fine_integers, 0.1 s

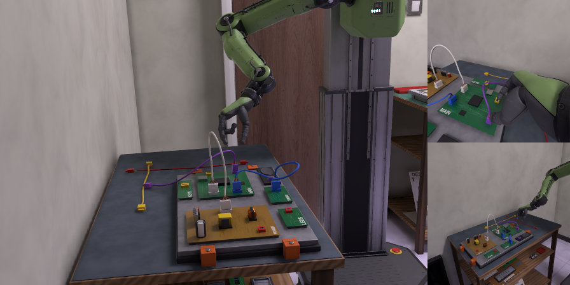R 365 -519 908, 49 -2 -87, 7 -100 7, 20, tips 15 22 125, 15 72 125, 6 43 74, -10 40 66. Base. Camera 1671 -613 1271, -96 3 -27, 4 100 -5
36545,-51911,90784,29895,1298,7881,1988,1534,2247,12470,1522,7178,12545,592,4292,7375,-974,4048,6597,0,0,0

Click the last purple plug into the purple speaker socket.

36851,-52647,91084,29688,1910,7313,2073,1535,2154,12468,1510,7109,12514,581,4307,7402,-974,4052,6644,7,0,1
